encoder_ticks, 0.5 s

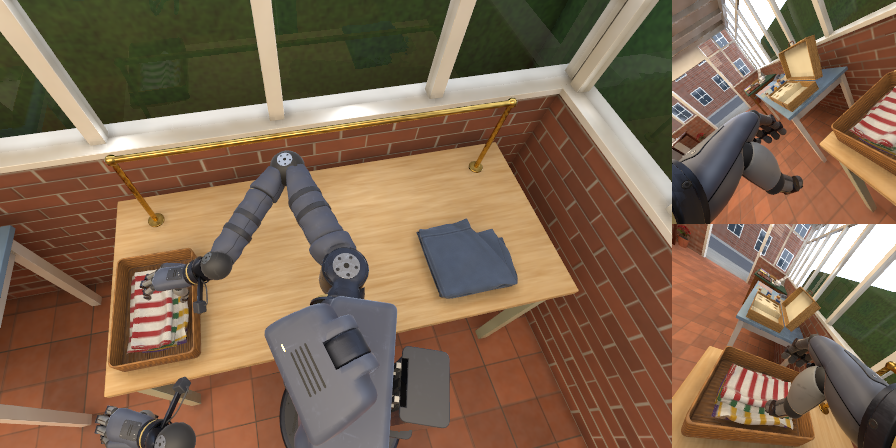R joints 95 59 -102 130 32 -60 85, 533 -156 279, 32 15 -93, 93 12 34, 70, tips 15 4 124, 21 89 125, 4 89 125, -12 90 122, -27 89 109. L joints 78 50 -82 135 27 -84 88, 507 127 280, 34 -10 -93, -94 -3 -34, 70, tips 15 -4 124, 21 -89 125, 4 -89 125, -13 -90 122, -28 -91 108. Torso joints 749. Base. Camera 65 113 1273, 4 -49 -87, -99 -14 3
3133,2717,892,3529,2407,1370,3017,70,15,4,124,21,89,125,4,89,125,-12,90,122,-27,89,109,2932,2618,1112,3587,2354,1095,3050,70,15,-4,124,21,-89,125,4,-89,125,-13,-90,122,-28,-91,108,749,0,0,2048

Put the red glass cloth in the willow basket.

3147,2663,914,3595,2391,1246,3098,70,15,4,124,21,90,125,4,89,125,-12,89,121,-28,91,109,2953,2759,1128,3647,2390,1185,3002,70,15,-5,124,21,-90,125,4,-89,125,-13,-90,122,-28,-91,108,750,0,0,2048
